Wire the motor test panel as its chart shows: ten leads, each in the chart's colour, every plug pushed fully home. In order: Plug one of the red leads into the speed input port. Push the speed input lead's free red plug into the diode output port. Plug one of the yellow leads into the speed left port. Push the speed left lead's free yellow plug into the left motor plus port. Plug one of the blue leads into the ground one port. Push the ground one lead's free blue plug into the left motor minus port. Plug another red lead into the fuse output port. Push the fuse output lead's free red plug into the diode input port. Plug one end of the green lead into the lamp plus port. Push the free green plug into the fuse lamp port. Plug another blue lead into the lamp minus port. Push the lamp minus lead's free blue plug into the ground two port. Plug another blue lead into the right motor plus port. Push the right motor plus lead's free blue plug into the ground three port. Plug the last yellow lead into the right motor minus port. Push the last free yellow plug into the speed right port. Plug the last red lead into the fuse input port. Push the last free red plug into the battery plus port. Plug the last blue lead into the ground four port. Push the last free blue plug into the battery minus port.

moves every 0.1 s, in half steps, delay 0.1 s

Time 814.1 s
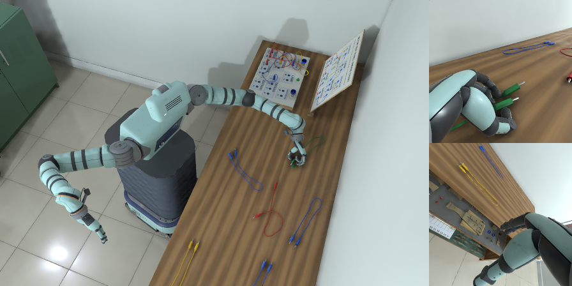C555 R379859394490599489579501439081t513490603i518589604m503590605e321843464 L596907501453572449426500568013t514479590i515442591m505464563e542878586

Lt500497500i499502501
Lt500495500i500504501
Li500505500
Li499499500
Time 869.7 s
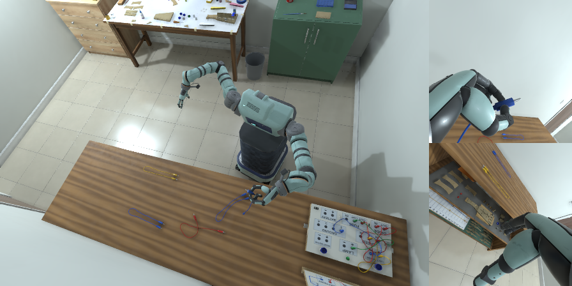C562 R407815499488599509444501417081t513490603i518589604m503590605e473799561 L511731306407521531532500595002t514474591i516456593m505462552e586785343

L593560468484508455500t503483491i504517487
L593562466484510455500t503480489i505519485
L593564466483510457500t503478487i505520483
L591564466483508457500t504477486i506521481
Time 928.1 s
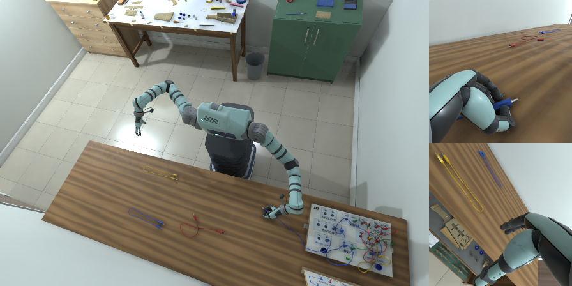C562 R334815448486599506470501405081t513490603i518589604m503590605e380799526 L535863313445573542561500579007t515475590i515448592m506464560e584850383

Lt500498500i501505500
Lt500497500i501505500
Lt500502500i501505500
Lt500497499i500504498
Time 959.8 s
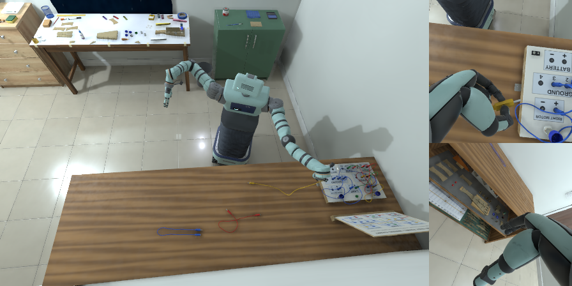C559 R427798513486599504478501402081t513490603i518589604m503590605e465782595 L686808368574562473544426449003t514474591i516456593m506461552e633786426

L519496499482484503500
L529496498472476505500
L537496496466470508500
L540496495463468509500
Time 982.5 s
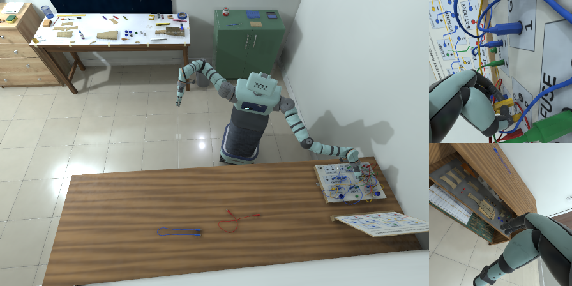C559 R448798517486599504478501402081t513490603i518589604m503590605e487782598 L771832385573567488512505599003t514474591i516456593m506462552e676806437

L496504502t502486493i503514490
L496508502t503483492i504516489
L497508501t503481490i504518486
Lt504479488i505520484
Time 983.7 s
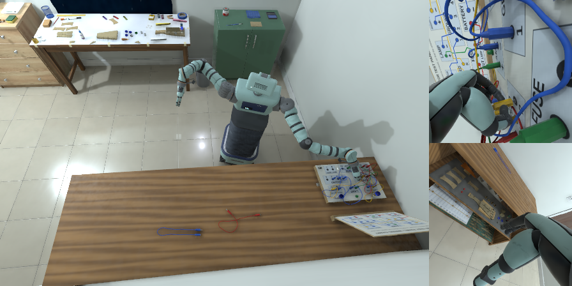C559 R448798517486599504478501402081t513490603i518589604m503590605e487782598 L770834385573567487512506599002t514473591i516455593m506462552e675808437

L505520507
L505522507
L508524507
L507518508
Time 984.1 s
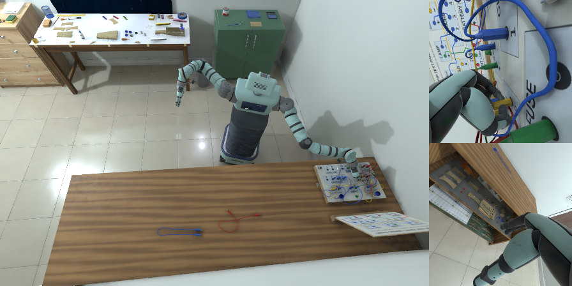C559 R448798517486599504478501402081t513490603i518589604m503590605e487782598 L770836385573567487512506599001t513472590i515454594m506462552e675809437

L506520506
hold
L505514503
L505508503
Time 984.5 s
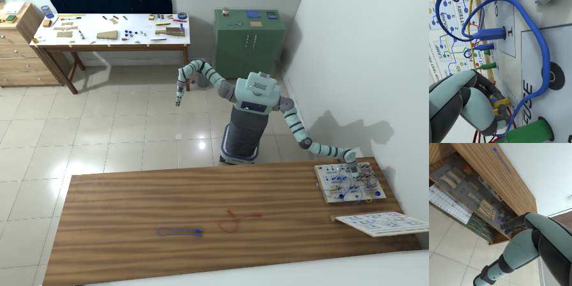C559 R448799517486599504478501402081t513490603i518589604m503590605e487782598 L770836386573567487512506599001t512471590i515453594m506462552e675809437

hold
hold
hold
L504504505t505480488i506523481m500501501
L501502505t504490494i503511490m500501504
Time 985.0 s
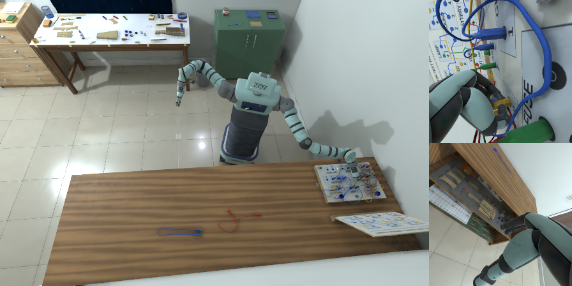C559 R448798517486599504478501402081t513490603i518589604m503590605e487782598 L770836385573567487512506599001t512471590i515453594m506462553e675809437

Lt503502501i500495497m500501506
Lt502508501i499489498m500502507
Lt502510501i499489499m499501506
L499496502i499491500m499500506
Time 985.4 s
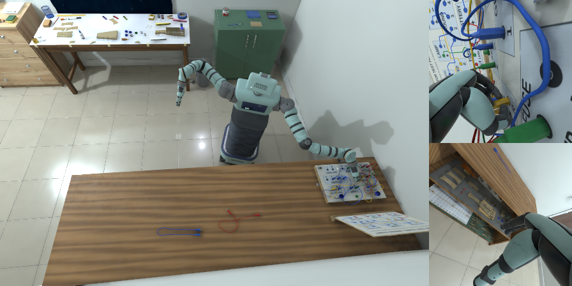C559 R448798517486599504478501402081t513490603i518589604m503590605e487782598 L770836386573567487512505599007t514475590i515446591m506464558e674809437

L491482504t500503500i500497500m499500503
L478462506503500499500i500501500m500499503
L463440513510504499500t499499500m500500501
L451428521518512497500m501500500
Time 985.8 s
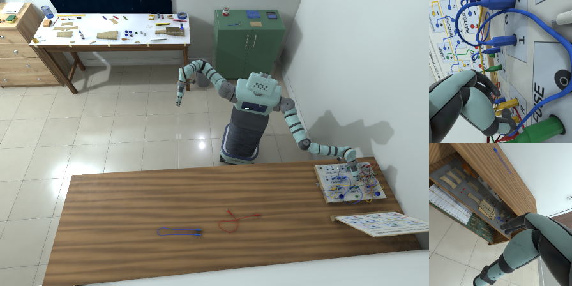C559 R449798516486599504478501402081t513490603i518589604m503590605e487782598 L766831387573567488513503599014t514480591i514441591m505464563e671808435

L452434523531520495500t500499500m500500499e471468486
L459448523542526494500
L465458524547528495500
L468464523549530496500
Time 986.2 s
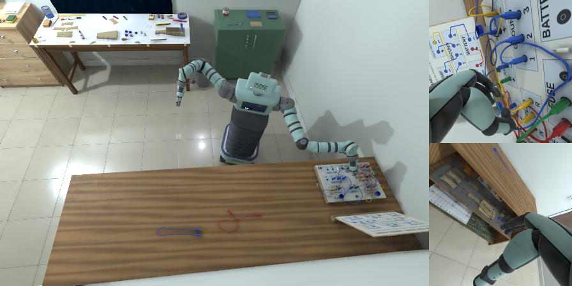C559 R448798517486599504478501402081t513490603i518589604m503590605e487782598 L756818392575566493529477593013t514479591i514442591m505464562e665801432

L470468524548532497500
L471472527548532497500
L472476525547532499500
L473480526546532501500
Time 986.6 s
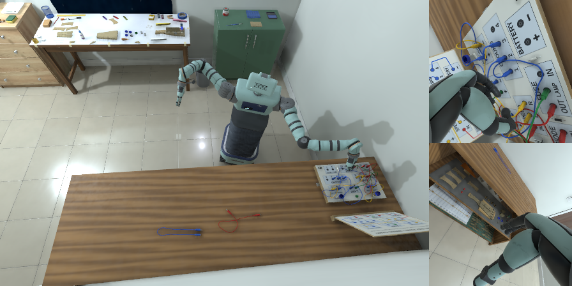C559 R448798517486599504478501402081t513490603i518589604m503590605e487782598 L749812397576565498547446570013t514479591i514442591m505464562e665796432

L475482527546532504500
L475484527546532504500
L475488527545532505500
L476492526543530509500
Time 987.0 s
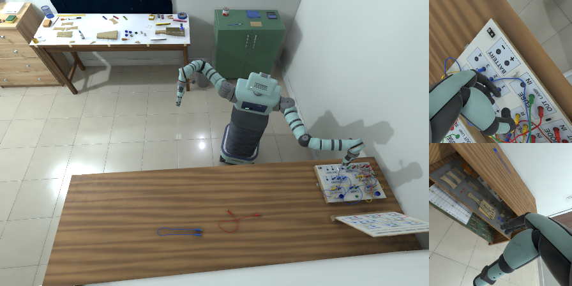C559 R448798517486599504478501402081t513490603i518589604m503590605e487782598 L743809403575566502562429534013t514479591i514442591m505464562e664789431

L484494521535524506500
L489496515525516505500
L493498508514508503500
hold
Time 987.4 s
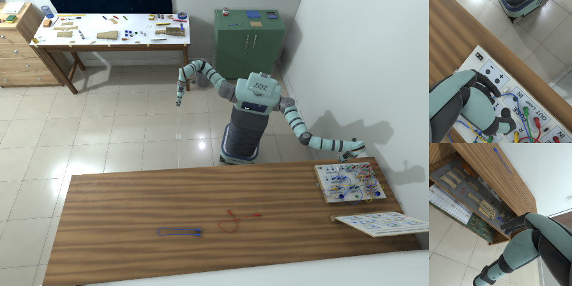C559 R448798517486599504478501402081t513490603i518589604m503590605e487782598 L739808406573569506568427507013t514479591i514442591m505464562e663783431

L501498503
hold
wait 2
B502499497
B509496490
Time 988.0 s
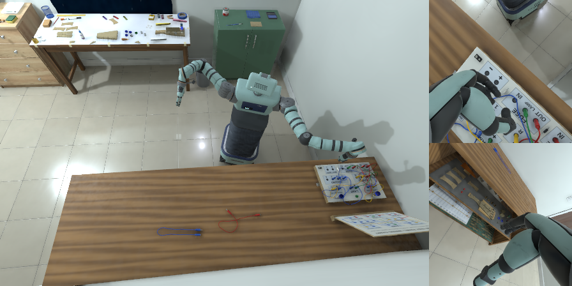C559 R448798517486599504478501402081t513490603i518589604m503590605e487782598 L739808406573569506568427505013t514479591i514442591m505464562e663783431

B519492480
B529488469
B537484459
B544480451
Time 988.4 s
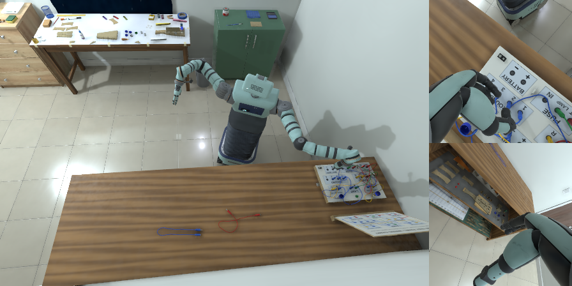C559 R441798519486599505470501404081t513490603i518589604m503590605e485782598 L722808387573569501569427500013t514479591i514442591m505464562e651783420

B550477445
B554474440
B557473436
B559472434
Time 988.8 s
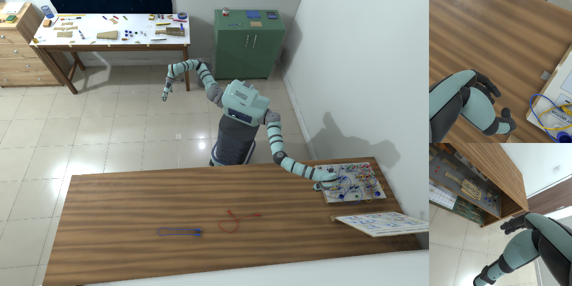C559 R422798527487599508454501411081t513490603i518589604m503590605e480782597 L676808347572569488568427488013t514479591i514442591m505464562e613783394

B558472435
B555474438
B552476442
B547478448
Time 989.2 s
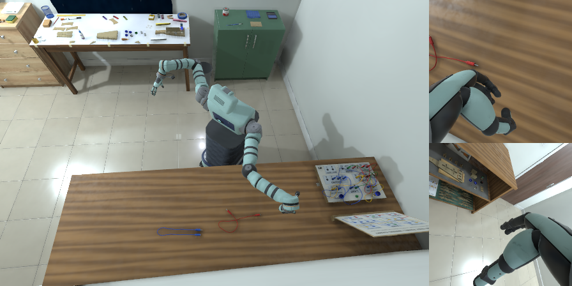C559 R403798541489599510437501422081t513490603i518589604m503590605e475782597 L616808314568568474564427475013t514479591i514442591m505464562e564783372

B540482456
B532486465
L508498502499500502500 B523490475
L508498502 B513494486
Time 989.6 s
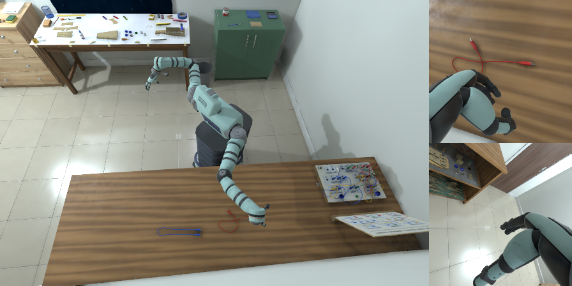C559 R392798551491599511428501431081t513490603i518589604m503590605e471782598 L575808299564568466560427467013t514479591i514442591m505464562e528783362

hold
hold
hold
hold
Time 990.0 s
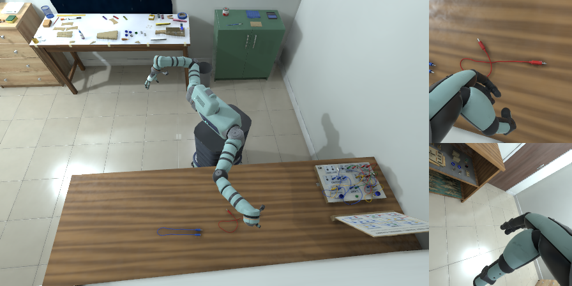C559 R392798553491599511427501432081t513490603i518589604m503590605e470782598 L571808298563569464560427466013t514479591i514442591m505464562e521783361

hold
hold
hold
hold
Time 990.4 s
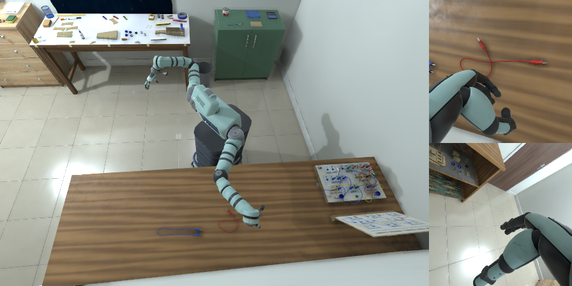C559 R391798552491599512427501432081t513490603i518589604m503590605e469782598 L570808298564569465560427466013t514479591i514442591m505464562e521783361

L502498508508506498500
L500498516517512494500
L499500522528518491500
L499502530536524489500
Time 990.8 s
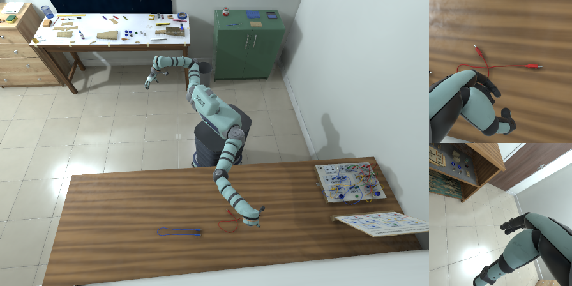C559 R391798552491599512427501432081t513490603i518589604m503590605e469782598 L570808300563570467555429456013t514479591i514442591m505464562e521782361

L500504532541526489500
L502506533543524490500
L503512532544522491500
L503518532546522492500
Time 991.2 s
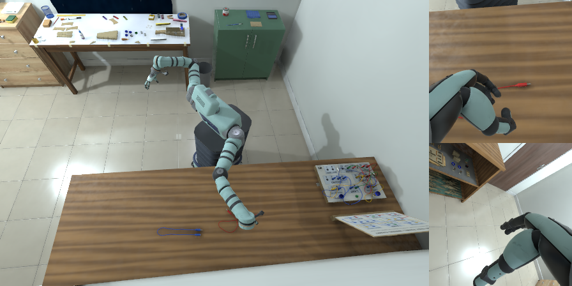C559 R391798552491599512427501432081t513490603i518589604m503590605e469782598 L570810307564574477538444426013t514479591i514442591m505464562e520779362

L506526533546520492500
L509534533546518492500
L512546532547518495500
L513558530547516495500
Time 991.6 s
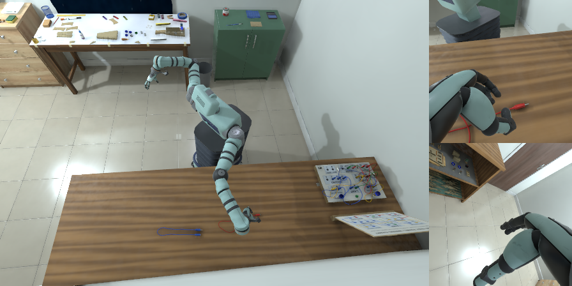C559 R391798552491599512427501432081t513490603i518589604m503590605e469782598 L572817315566575494522473406013t514479591i514442591m505464562e521781361

L514568524540510495500
L513572517530506496500
L512558511517504498500
L508538507
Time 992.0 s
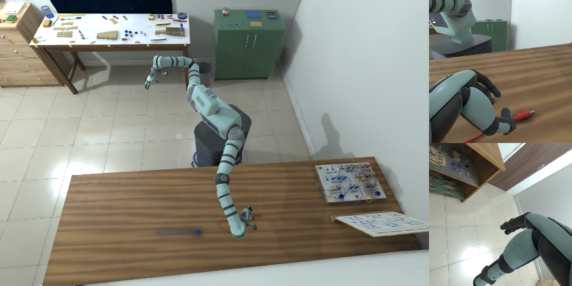C559 R391798552491599512427501432081t513490603i518589604m503590605e469782598 L574833320569572509514499401013t514479591i514442591m505464562e524792360

L504516505
hold
hold
L502498501
L506500501
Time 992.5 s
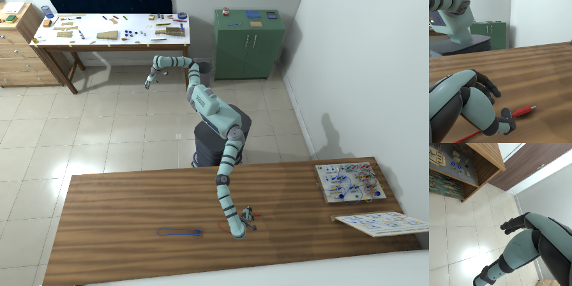C559 R391798552491599512427501432081t513490603i518589604m503590605e469782598 L575836320568572510514500401013t514479591i514442591m505464562e525795360

L523512504500498500500
L541526505500496500500
L541528505
L535524506
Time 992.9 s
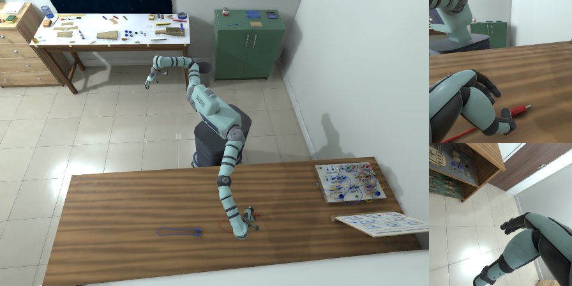C559 R391798552491599512427501432081t513490603i518589604m503590605e469782598 L580840321569572511515500401013t514479591i514442591m505464562e528798359

L525520505
L516516504
L510512503
L505508503
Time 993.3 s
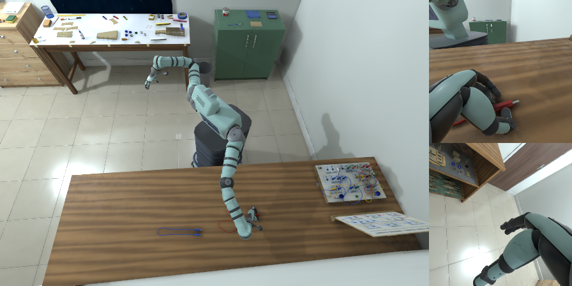C559 R391798552491599512427501432081t513490603i518589604m503590605e469782598 L585845321568572511516500401013t514479591i514442591m505464562e532802359

L502502501
hold
Lt499500500
hold
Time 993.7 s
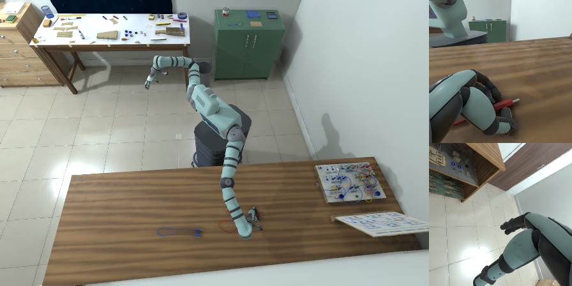C559 R391798552491599512427501432081t513490603i518589604m503590605e469782598 L586846321568572511516500401013t515479590i514443591m505464562e533803359

Lt499498500i500502501
Lt500495500i500504500
hold
Li500505500
Lt499502500i500504500
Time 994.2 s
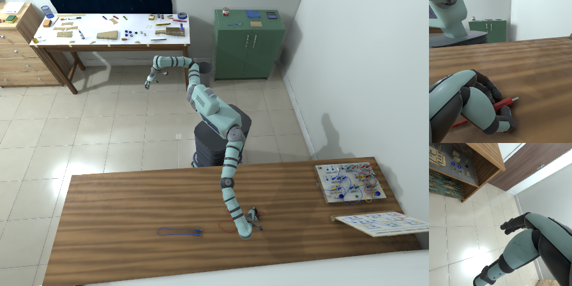C559 R391798552491599512427501432081t513490603i518589604m503590605e469782598 L586846321568572511516500401009t515476591i515445591m505464562e533803359

Li500504501
Li500505500
hold
Li501505500
